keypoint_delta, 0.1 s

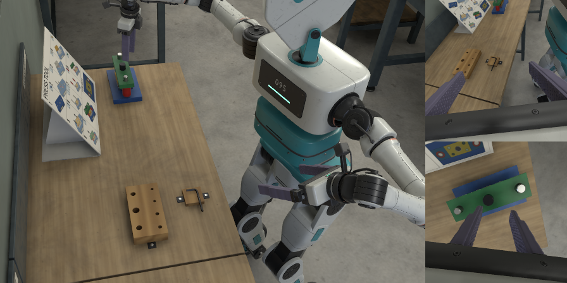R -254 1069 1639, -8 100 2, 20 0 98, 54. L 232 899 856, -53 57 63, 80 7 60, 128. Base. Camera 1220, 4 68 74, 100 -6 0

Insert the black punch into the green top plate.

R550485518459496504489496522 L500500500 B500500500
